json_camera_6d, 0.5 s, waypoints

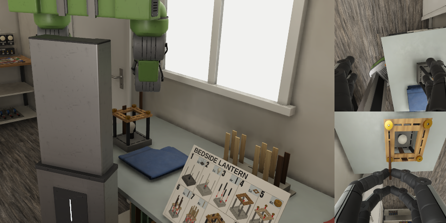R -153 -197 1814, -21 84 50, -76 18 -62, 0, tips 18 -7 146, 18 8 146, -18 5 145, -18 -5 145. L -554 -157 1796, -3 94 34, 85 -15 50, 126, tips 18 74 147, 18 -74 147, -18 -74 147, -18 74 147. Base. Camera 826, 4 -94 -34
{"right": {"position": [-0.153, -0.197, 1.814], "rotation": [0.616, 0.514, -0.597, -0.759, 0.185, -0.624], "gripper": 0.000, "thumb": [0.018, -0.007, 0.146], "index": [0.018, 0.008, 0.146], "middle": [-0.018, 0.005, 0.145], "ring": [-0.018, -0.005, 0.145]}, "left": {"position": [-0.554, -0.157, 1.796], "rotation": [-0.525, -0.302, 0.796, 0.851, -0.152, 0.503], "gripper": 0.126, "thumb": [0.018, 0.074, 0.147], "index": [0.018, -0.074, 0.147], "middle": [-0.018, -0.074, 0.147], "ring": [-0.018, 0.074, 0.147]}, "base": [0.000, 0.000, 0.000]}

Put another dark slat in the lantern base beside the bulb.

{"right": {"position": [-0.153, -0.185, 1.819], "rotation": [0.604, 0.517, -0.606, -0.770, 0.182, -0.612], "gripper": 0.000, "thumb": [0.019, 0.018, 0.131], "index": [0.016, -0.028, 0.122], "middle": [-0.018, -0.028, 0.122], "ring": [-0.018, 0.028, 0.122]}, "left": {"position": [-0.555, -0.157, 1.797], "rotation": [-0.520, -0.307, 0.797, 0.853, -0.145, 0.501], "gripper": 0.126, "thumb": [0.018, 0.074, 0.147], "index": [0.018, -0.074, 0.147], "middle": [-0.018, -0.074, 0.147], "ring": [-0.018, 0.074, 0.147]}, "base": [0.001, 0.001, 0.000]}
